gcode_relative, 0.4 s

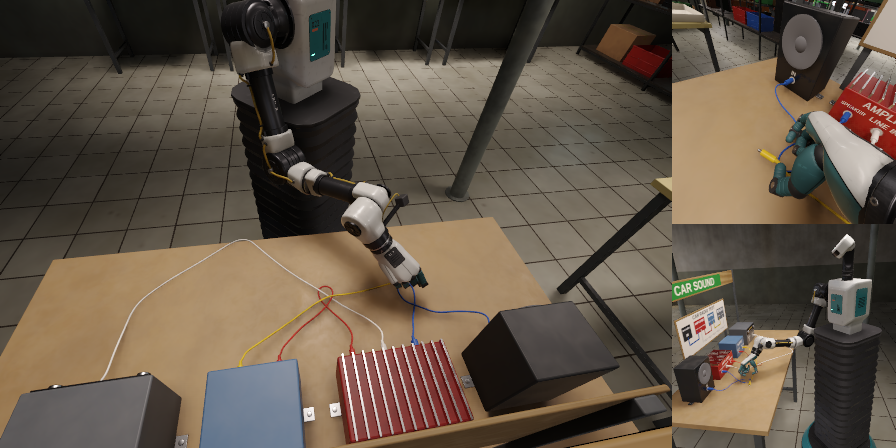R 560 -228 44, 15 41 -90, 95 -31 1, 21, tips 17 21 106, 17 72 108, 6 43 74, -10 40 66, -22 39 59. Base. Camera 664 -712 716, -39 55 -74, 79 61 3

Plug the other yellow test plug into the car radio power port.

G91 G1 X1.9 Y4.6 Z-9.6 A0.2 B0.0 C2.8 S21.5
